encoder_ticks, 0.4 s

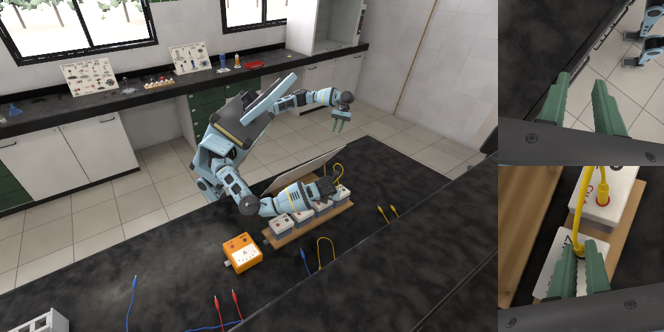R joints 105 37 -50 75 100 -94 -51, 609 -196 116, 3 60 -80, 100 -3 1, 10. L joints 127 62 -85 73 123 -98 -81, 540 392 126, -5 -54 -84, -99 12 -2, 26. Torso joints 377. Base. Camera 658 -1061 956, -36 69 -63, 90 44 -3
3243,2470,1473,2904,3187,982,1465,10,3489,2750,1085,2873,3443,936,1132,26,377,0,0,2048

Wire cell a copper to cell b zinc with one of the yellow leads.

3208,2482,1508,2899,3224,1007,1440,0,3489,2750,1085,2873,3443,936,1132,26,377,0,0,2048
